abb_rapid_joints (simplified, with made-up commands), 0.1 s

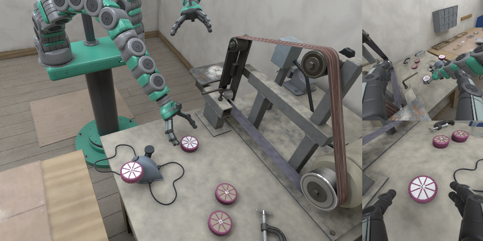R joints -6 17 -18 20 119 1 -3, 832 124 857, 71 26 -65, 34 -94 0, 109, tips 0 -64 146, 12 63 147, -12 62 147. L joints 25 0 27 32 38 8 -33, 604 258 1185, 82 -50 -27, -57 -78 -28, 126, tips 0 75 145, 12 -74 147, -12 -74 147. Camera 1387 -300 1610, -58 42 -70, 51 85 8
T_ROB_R: MoveAbsJ [-6.1,16.9,-18.2,19.5,119.3,1.2,-2.5], v10, fine, tool0;
T_ROB_R: g_MoveTo 109.4;
T_ROB_R: Set_thumb [0.0,-63.9,145.8];
T_ROB_R: Set_index [11.5,62.9,147.0];
T_ROB_R: Set_middle [-11.5,62.3,147.1];
T_ROB_L: MoveAbsJ [25.3,-0.2,27.1,32.0,38.5,7.9,-33.1], v10, fine, tool0;
T_ROB_L: g_MoveTo 126.1;
T_ROB_L: Set_thumb [0.0,75.1,145.4];
T_ROB_L: Set_index [11.5,-74.1,146.5];
T_ROB_L: Set_middle [-11.5,-74.1,146.5];

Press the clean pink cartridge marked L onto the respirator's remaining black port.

T_ROB_R: MoveAbsJ [-6.7,17.3,-17.2,19.2,118.3,0.9,-3.0], v40, fine, tool0;
T_ROB_R: g_MoveTo 101.9;
T_ROB_R: Set_thumb [0.0,-57.9,145.8];
T_ROB_R: Set_index [11.5,58.4,147.0];
T_ROB_R: Set_middle [-11.5,57.8,147.0];
